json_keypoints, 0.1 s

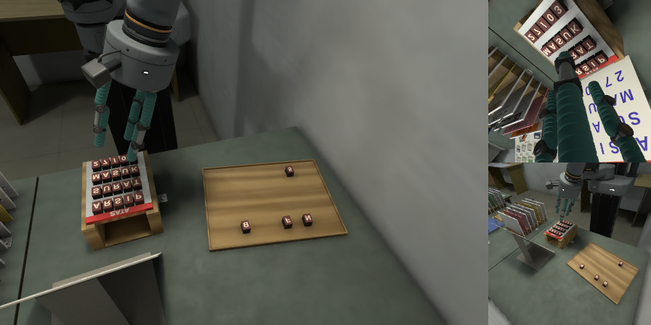R 556 -27 197, -1 -38 -92, 0 92 -38, 51. Camera 1000 28 562, -65 27 -71, 34 94 5
{"arm": {"points": [556.5, 18.3, 308.4, 555.8, -60.5, 211.1, 555.9, 5.5, 183.8]}}

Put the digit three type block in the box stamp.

{"arm": {"points": [572.0, 18.5, 321.0, 571.1, -79.5, 232.2, 571.1, 23.0, 188.8]}}
